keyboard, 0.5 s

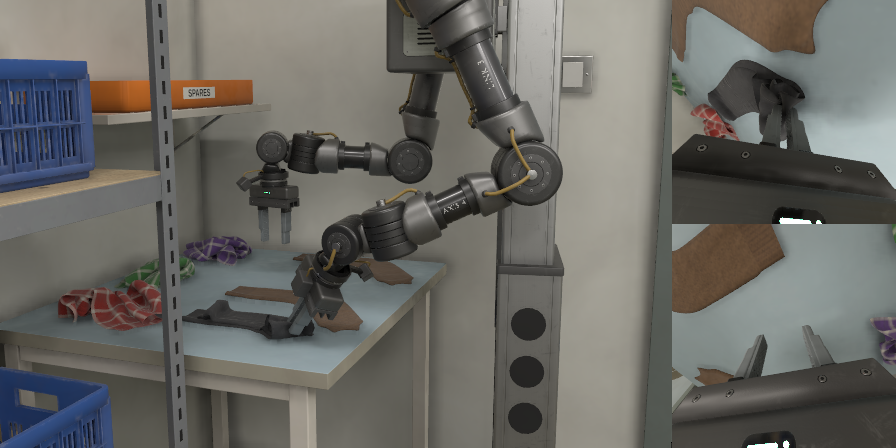R -144 354 1766, 0 100 0, -83 0 56, 50. L -78 430 1344, -47 81 35, 25 50 -83, 9. Base. Camera 1236, 0 18 98, 100 1 0

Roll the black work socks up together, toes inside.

L> r1 x3
